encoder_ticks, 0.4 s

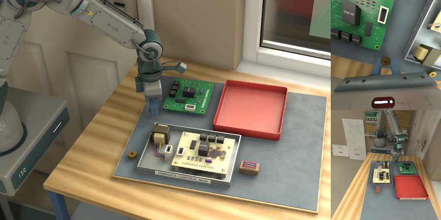R joints -21 25 9 111 -6 45 5, 467 220 43, 0 -1 -100, 48 -88 1, 24. Torso joints 512. Base. Camera 1000 -872 1122, -31 68 -67, 93 37 -5
1804,2329,2149,3313,1981,2558,2108,24,512,0,0,2048

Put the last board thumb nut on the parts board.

1801,2351,2146,3320,1975,2529,2112,17,512,0,0,2048
